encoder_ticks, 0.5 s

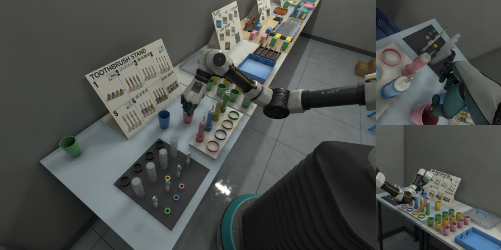R joints 41 23 83 55 -101 -64, 566 -299 116, 12 -4 -99, 33 94 0, 17, tips 17 24 107, 17 70 108, 6 44 74, -10 40 66, -22 39 60. Torso joints 341. Base. Camera 567 231 643, 1 -65 -76, -99 -11 8
2514,2312,2989,2678,894,1325,17,17,24,107,17,70,108,6,44,74,-10,40,66,-22,39,60,341,0,0,2048

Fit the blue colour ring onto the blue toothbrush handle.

2515,2315,2984,2681,896,1322,18,17,24,107,16,70,107,6,44,74,-10,40,67,-21,39,60,341,-51,50,2221
